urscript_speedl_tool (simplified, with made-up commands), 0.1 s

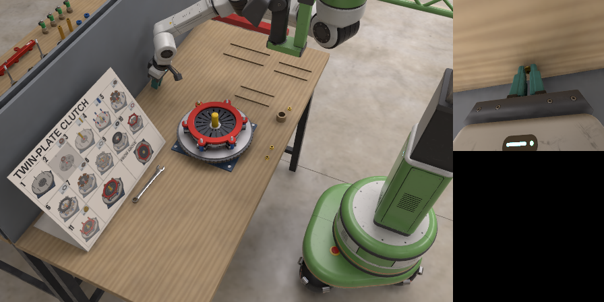R -284 1233 1317, -28 95 13, -44 0 -90, 12. Base. Camera 1250, 0 79 62, 100 0 0

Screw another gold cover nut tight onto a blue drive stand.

speedl(in_tool([0.067, 0.065, -0.132, -0.11, 0.04, -0.38]), a=5)
rq_move(255)
set_base([0.000, 0.000, 0.00])
